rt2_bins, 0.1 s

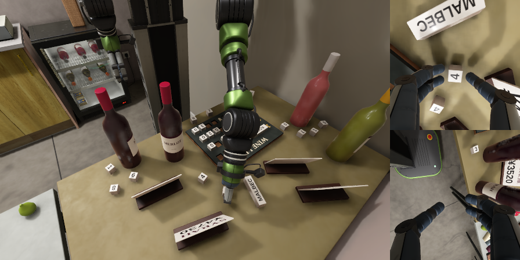R 111 -222 1045, 32 -1 -95, 95 0 32, 37, tips 0 -28 146, 12 26 146, -12 26 146. L 593 -17 849, 0 0 -100, 82 -58 0, 37, tips 0 28 145, 12 -26 146, -12 -26 146. Base. Camera 794 -213 1389, -64 28 -72, 40 92 -1

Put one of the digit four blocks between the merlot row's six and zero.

0 128 128 128 128 128 128 179 128 128 128 128 128 128 128 128 128 128 128 128 128 128 128 181 128 128 128 128 128 128 128 128 128 128 128 128
